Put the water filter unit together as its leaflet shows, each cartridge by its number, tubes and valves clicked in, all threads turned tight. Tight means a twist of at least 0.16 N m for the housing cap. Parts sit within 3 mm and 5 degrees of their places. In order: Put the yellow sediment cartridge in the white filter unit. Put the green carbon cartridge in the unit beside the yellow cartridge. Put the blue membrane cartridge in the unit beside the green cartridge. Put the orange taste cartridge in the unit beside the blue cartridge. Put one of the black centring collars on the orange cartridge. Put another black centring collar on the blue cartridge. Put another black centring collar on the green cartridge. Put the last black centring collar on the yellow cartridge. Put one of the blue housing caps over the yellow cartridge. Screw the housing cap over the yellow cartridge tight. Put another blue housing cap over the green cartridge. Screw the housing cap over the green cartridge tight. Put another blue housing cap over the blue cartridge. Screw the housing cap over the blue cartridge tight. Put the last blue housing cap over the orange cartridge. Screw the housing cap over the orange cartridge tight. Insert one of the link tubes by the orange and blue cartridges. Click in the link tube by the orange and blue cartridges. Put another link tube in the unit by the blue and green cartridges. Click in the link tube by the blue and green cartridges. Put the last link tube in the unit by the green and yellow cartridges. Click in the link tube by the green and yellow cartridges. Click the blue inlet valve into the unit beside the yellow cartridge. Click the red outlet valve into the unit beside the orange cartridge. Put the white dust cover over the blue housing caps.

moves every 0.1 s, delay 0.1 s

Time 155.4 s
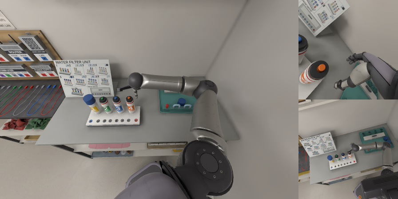C551 R480614359499600500495500600068t512499605i520580605m505579605r492534556e556572321 E469552

R558517508500523500500
R559518507500523499500
R560519508500523499500
R560519508500523499500
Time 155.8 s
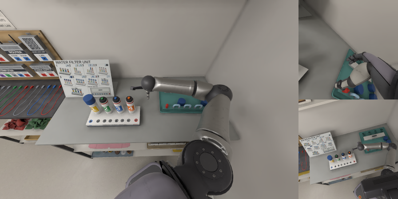C551 R500620362499600500523500597068t512499605i520580605m505579605r492534556e568572315 E469552

R560520508500523500500
R561521508500522500500
R562522508500521500500
R562522508500520499500
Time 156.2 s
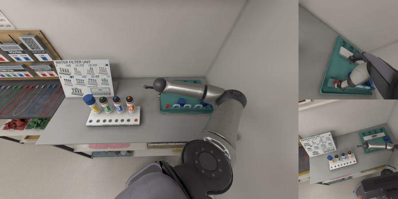C551 R521627365499600500548500588068t512499605i520580605m505579605r492534556e576573308 E469552

R561523508500519499500
R560524508500518500500
R558525507500516500500
R554525507500514500500
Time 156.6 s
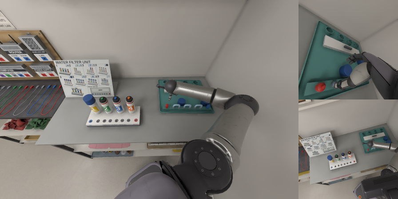C551 R542635368500600500567500574068t512499605i520580605m505579605r492534556e582572302 E469552

R546523506500510500500
R533521504500506500500
R521517502
R510510501
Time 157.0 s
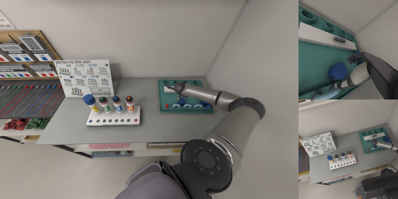C551 R559644371499600500577501564068t512499605i520580605m505579605r492534556e585573299 E469552

hold
hold
hold
hold
hold
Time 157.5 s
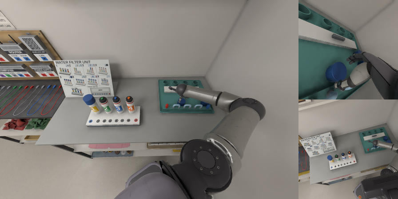C551 R562647371499600500577501564068t512499605i520580605m505579605r492534556e585573299 E469552

hold
R498500500
hold
hold
R499499499
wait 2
R499503501501500499500
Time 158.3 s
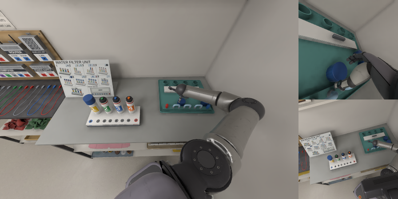C551 R562647371499600500577501564068t512499605i520580605m505579605r492534556e585573299 E469552

R500508502
R500512502
R500513501
R499512500
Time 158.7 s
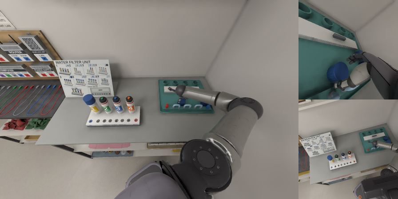C551 R562649372500600501577500564068t512499605i520580605m505579605r492534556e584573300 E469552

R499511500
R499507500
hold
hold
